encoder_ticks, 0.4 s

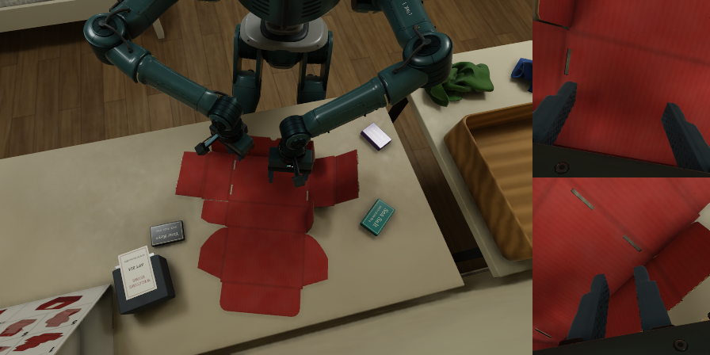R joints 89 33 -102 101 -91 77 -77, 438 -108 104, -3 2 -100, -57 -82 0, 25. L joints 98 15 -118 88 -90 62 -106, 497 44 83, 15 0 -99, 0 -100 0, 80. Torso joints 390. Base. Camera 832 0 896, -38 -2 -92, -8 100 1
3060,2419,888,3198,1014,2929,1170,25,3158,2216,704,3052,1021,2750,840,80,390,0,0,2048

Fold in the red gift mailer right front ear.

3076,2608,875,3475,877,2900,1617,0,3079,2173,655,2987,969,2678,860,80,388,0,0,2048
